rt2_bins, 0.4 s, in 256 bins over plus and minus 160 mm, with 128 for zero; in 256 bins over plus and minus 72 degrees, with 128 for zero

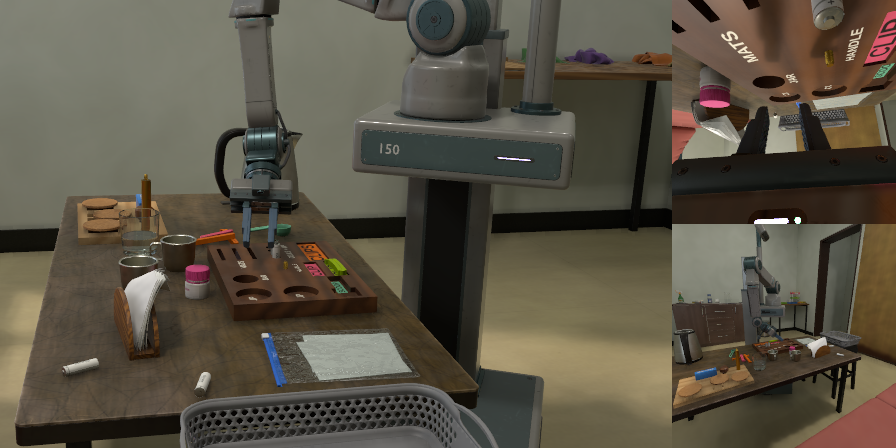R 141 -299 89, 74 22 -63, -29 96 0, 32. Base. Camera 1535 203 512, -94 -24 -26, -26 96 4

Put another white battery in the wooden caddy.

0 207 139 126 119 156 125 181 128 128 128
